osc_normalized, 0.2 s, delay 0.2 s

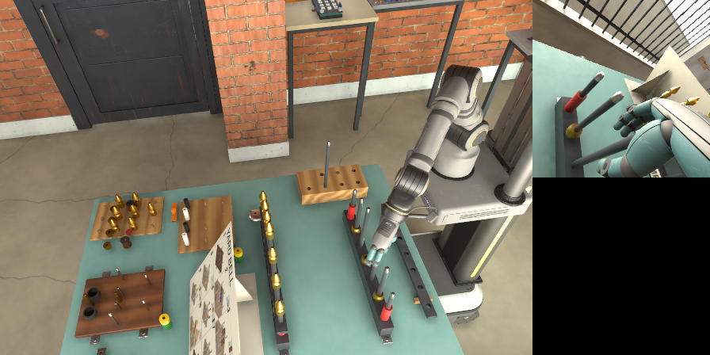R 446 372 167, 1 2 -100, 77 64 2, 40, tips 13 13 104, 20 66 106, 5 66 106. Base. Camera 755 892 1070, -5 -68 -73, -99 12 -5

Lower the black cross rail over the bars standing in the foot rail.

[0.006, 0.000, 0.147, 0.000, 0.000, 0.000, -0.01, 0.000, 0.000, 0.000, 0.000, 0.000, 0.000, 0.000, 0.000, 0.000, 0.000, 0.000, 0.000]
